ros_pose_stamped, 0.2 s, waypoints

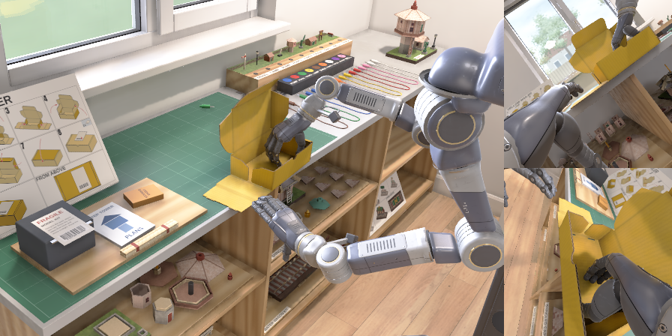R 567 -41 777, 1 -1 -100, 49 87 0, 42, tips 17 15 124, 21 71 124, 4 73 124, -12 79 122, -28 81 109. L 431 198 729, 70 -20 -69, -66 18 -73, 96, tips 15 29 113, 21 -122 114, 4 -123 115, -13 -123 111, -29 -118 91. Base. Camera -200 1167 1572, 51 -70 -50, -78 -62 6
right_pose: {position: {x: 0.5665, y: -0.0410, z: 0.7767}, orientation: {x: 0.254, y: 0.967, z: -0.003, w: 0.005}}
right_gripper: {position: 0.0421}
right_thumb: {thumb_x: 0.0166, thumb_y: 0.0148, thumb_z: 0.1239}
right_index: {index_x: 0.0205, index_y: 0.0707, index_z: 0.1241}
right_middle: {middle_x: 0.0044, middle_y: 0.0731, middle_z: 0.1241}
right_ring: {ring_x: -0.0123, ring_y: 0.0790, ring_z: 0.1216}
right_little: {little_x: -0.0278, little_y: 0.0810, little_z: 0.1092}
left_pose: {position: {x: 0.4310, y: 0.1984, z: 0.7285}, orientation: {x: -0.557, y: 0.730, z: -0.316, w: 0.237}}
left_gripper: {position: 0.0960}
left_thumb: {thumb_x: 0.0150, thumb_y: 0.0290, thumb_z: 0.1130}
left_index: {index_x: 0.0211, index_y: -0.1221, index_z: 0.1136}
left_middle: {middle_x: 0.0037, middle_y: -0.1226, middle_z: 0.1146}
left_ring: {ring_x: -0.0129, ring_y: -0.1230, ring_z: 0.1112}
left_little: {little_x: -0.0287, little_y: -0.1183, little_z: 0.0910}
base: {forward: 0.0000, left: 0.0000, turn_left: 0.000}

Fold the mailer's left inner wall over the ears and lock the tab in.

right_pose: {position: {x: 0.5646, y: -0.0401, z: 0.7609}, orientation: {x: 0.253, y: 0.967, z: 0.000, w: 0.003}}
right_gripper: {position: 0.0000}
right_thumb: {thumb_x: 0.0186, thumb_y: 0.0508, thumb_z: 0.1139}
right_index: {index_x: 0.0205, index_y: 0.0607, index_z: 0.1221}
right_middle: {middle_x: 0.0044, middle_y: 0.0683, middle_z: 0.1230}
right_ring: {ring_x: -0.0123, ring_y: 0.0792, ring_z: 0.1216}
right_little: {little_x: -0.0279, little_y: 0.0811, little_z: 0.1092}
left_pose: {position: {x: 0.4302, y: 0.1957, z: 0.6903}, orientation: {x: -0.547, y: 0.718, z: -0.343, w: 0.260}}
left_thumb: {thumb_x: 0.0149, thumb_y: 0.0291, thumb_z: 0.1127}
left_index: {index_x: 0.0214, index_y: -0.1225, index_z: 0.1134}
left_middle: {middle_x: 0.0037, middle_y: -0.1232, middle_z: 0.1143}
left_ring: {ring_x: -0.0128, ring_y: -0.1236, ring_z: 0.1107}
left_little: {little_x: -0.0288, little_y: -0.1190, little_z: 0.0903}
base: {forward: -0.0001, left: -0.0001, turn_left: 0.001}
